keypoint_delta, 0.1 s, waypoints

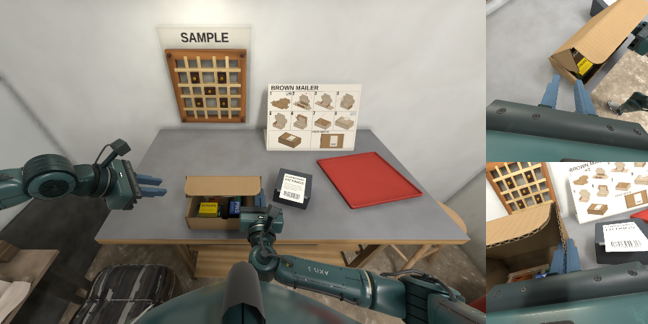R 50 456 364, 4 9 100, 100 3 -4, 2. L -222 382 325, 50 71 49, 54 19 -82, 26. Base. Head 0 42. Camera 1425, 0 67 74, 100 0 0

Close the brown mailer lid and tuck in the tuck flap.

R499498501506505498497504499 L544473541482531424502537452 B500500500 E503500
